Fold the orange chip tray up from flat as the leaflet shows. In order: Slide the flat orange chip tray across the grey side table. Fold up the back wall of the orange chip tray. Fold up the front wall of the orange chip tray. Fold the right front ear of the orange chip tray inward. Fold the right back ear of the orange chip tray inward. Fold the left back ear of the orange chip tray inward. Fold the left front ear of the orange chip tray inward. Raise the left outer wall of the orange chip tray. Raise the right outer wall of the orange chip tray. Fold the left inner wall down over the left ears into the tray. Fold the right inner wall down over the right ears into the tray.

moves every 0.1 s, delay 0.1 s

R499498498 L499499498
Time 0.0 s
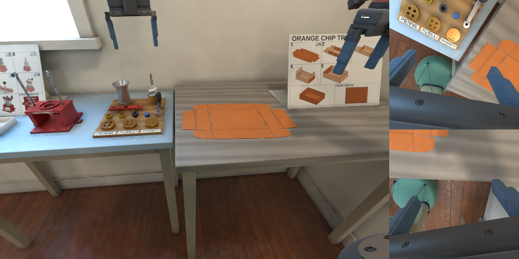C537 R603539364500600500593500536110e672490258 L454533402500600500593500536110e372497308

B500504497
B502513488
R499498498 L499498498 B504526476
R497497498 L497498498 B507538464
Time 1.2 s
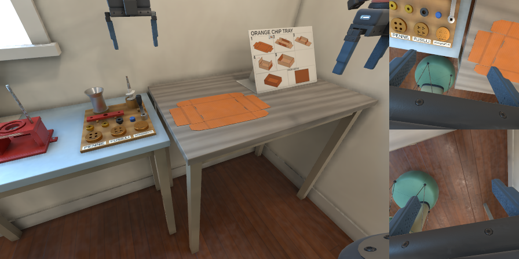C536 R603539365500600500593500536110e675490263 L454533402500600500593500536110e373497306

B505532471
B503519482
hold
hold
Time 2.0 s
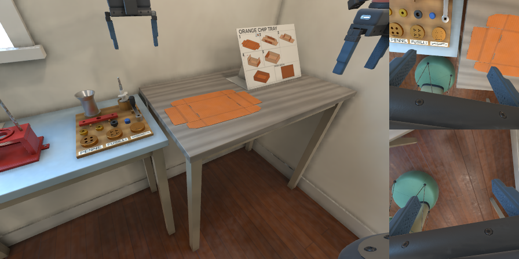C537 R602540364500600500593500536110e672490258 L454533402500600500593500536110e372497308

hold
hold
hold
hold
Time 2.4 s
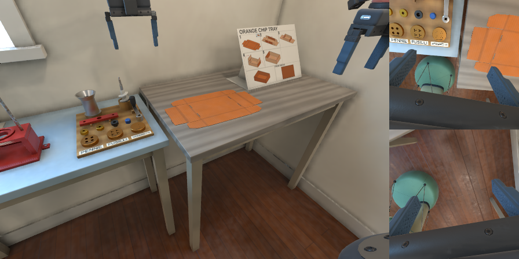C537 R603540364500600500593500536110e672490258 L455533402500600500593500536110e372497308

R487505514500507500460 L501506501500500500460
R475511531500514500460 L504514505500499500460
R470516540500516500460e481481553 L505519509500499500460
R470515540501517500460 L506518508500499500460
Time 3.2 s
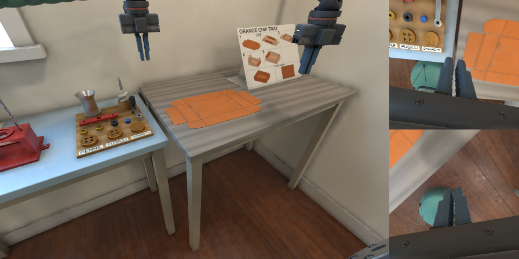C537 R584550389500600499600500499000e659478286 L459545407500600500593500538000e374502312

R469515539501517501500 L506517507e510512512
R469514539501516500500 L506517507501499499500e509512512
R469514539501517500500e466498552 L506516506
R470514538501517501500e473508552 L505516505500499500500
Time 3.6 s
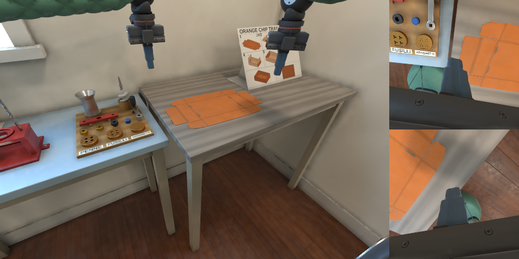C537 R571557406501600499597499475000e644469303 L461553410500600500592500539000e377505315

R471514538501517501500e475514552 L507517506500499500500
R470513538501517500500e472513551 L507516506
R470514538501517500500e471516550 L505517506500499500500
R469514538501517500500e471520550 L505517506
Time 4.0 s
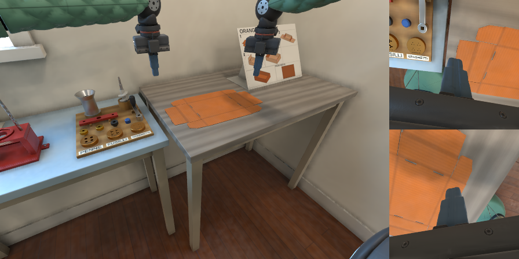C537 R559564422500600499587499451000e633472322 L464561413500600500592500540000e379509318

R469514538501517500500e473525549 L505517507501499500500
R469513538501516500500e473528548 L506516507501499500500
R470513538502516501500e471528545 L507516506
R470514538501517501500e469530545 L507517505500499500500
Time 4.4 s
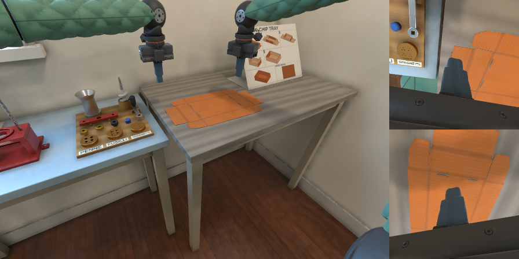C537 R546570439500600499573499432000e623480340 L467569417500600500591500541000e382512321

R470514538501517500500e462525542 L505517506
R470513538501517500500e459524540 L505516506
R469513537501517500500e458527538 L505516506501499500500
R472514535501516500500e457525535 L506516506
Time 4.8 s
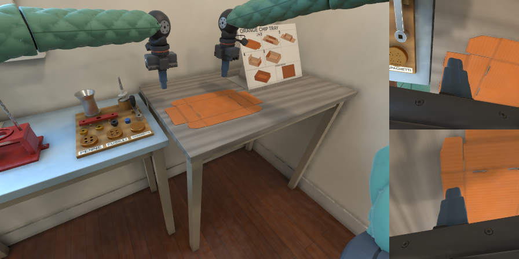C537 R533577456500600499553499416000e610489355 L470577420500600500591500542000e386516324

R483513522501510500500 L504514503
R493509507 L501510499
R500503499 L500505497
R500499498
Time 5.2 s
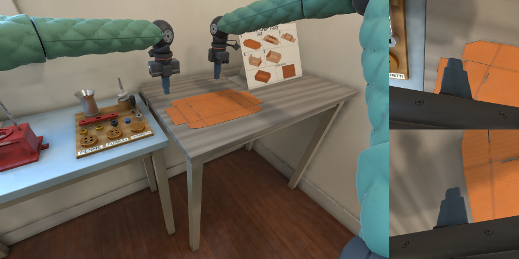C537 R528583463500600499543499410000e600494362 L471583421500600500590500543000e387519325

hold
hold
L499499500
hold
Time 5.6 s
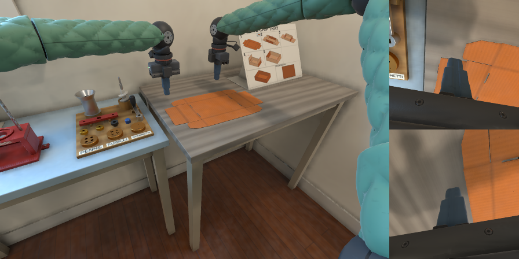C537 R528583464500600500543500410000e600495363 L471583421500600500590500543000e387520326

R499496497
R499495497
L499498498
hold
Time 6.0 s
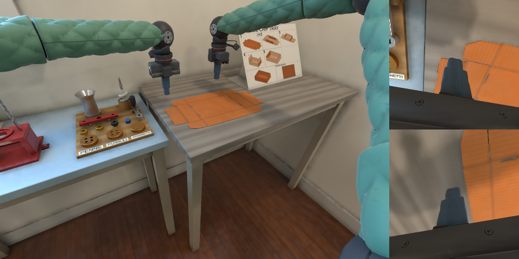C537 R527583463500600500543500410000e600494363 L471583421500600500590500543000e387520326

hold
R500498498
R500502498 L500502499
R500514498 L500513499500500499500
R501525499 L500524499499500499500
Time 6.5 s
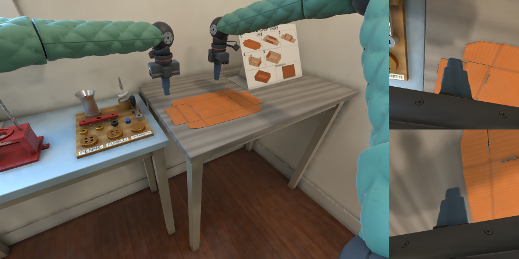C537 R527584463500600500543500410000e600494363 L471584421500600500590500543000e387520326

R500529500 L499528499e505520508
R500525499 L500525499
R500516498 L500515498
R500508498 L500509498
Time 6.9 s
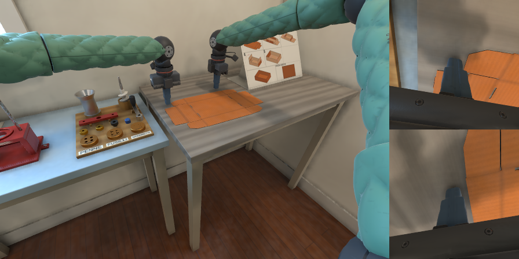C537 R528596463500600500543500410000e600499365 L471596421500600499590500543000e387526327

R499504498 L499505498
R499503498 L499504499
R499503499
hold
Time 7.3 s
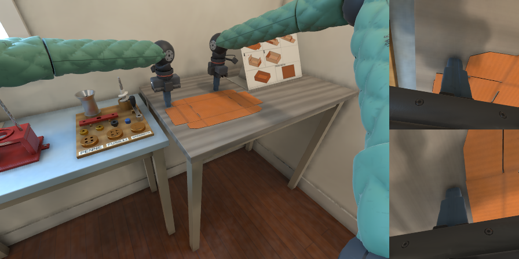C537 R528598464500600500543500410000e599500366 L471598421500600500590500543000e386528328

hold
R501501495 L505501497
R503499491 L509499496
R504498491 L510498495
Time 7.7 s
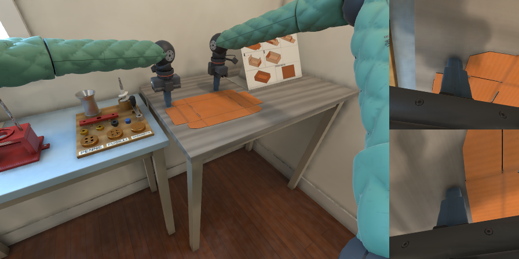C537 R528598463500600500543500410000e600500366 L472598421500600500590500543000e387528328

R504498492 L507498494
R502498493 L504498493
R502498492 L503498493
R504498491 L503499491
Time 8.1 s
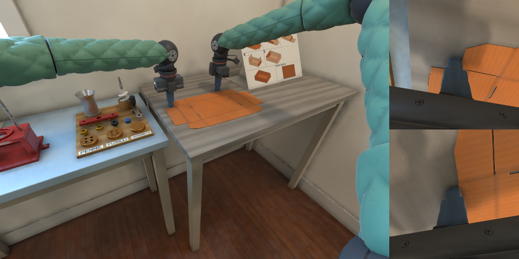C537 R529598460500600500543500410000e602499364 L475598419500600500590500543000e387527328

R505498490 L505498489e504502502
R506498487 L506498487
R507498485 L507498486
R508498484 L507499484
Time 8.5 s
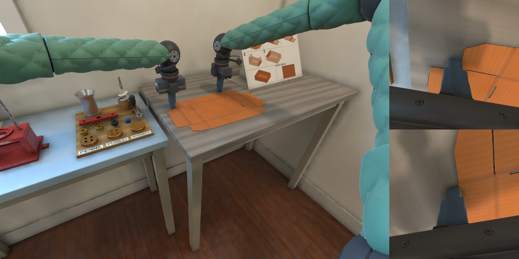C537 R532597456500600500543500410000e606498362 L477597415500600500590500543000e387525327

R508498483 L508499482500499500500
R508498481 L509499481
R509498481 L509498481e503501502
R509498482 L509498481e502500501
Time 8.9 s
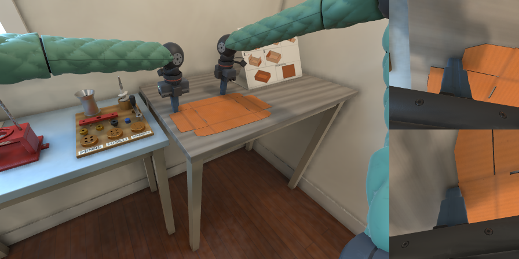C537 R535597449500600500543500410000e612496358 L481597408500600500590500544000e385525326

R509498481 L509498481
R509499481500499500500 L509498482
R509498482 L509498482
R509498482 L509499481
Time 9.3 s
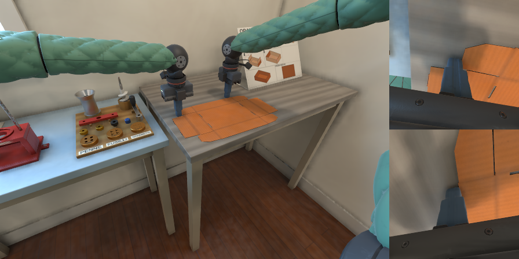C537 R539597442500600501544501410000e618495354 L485597400500600500590500544000e384523325

R509498482 L509499481
R509499481 L510498481e504500502
R509498482 L509498481e504500502
R509498481 L509498481500499500500e504501502
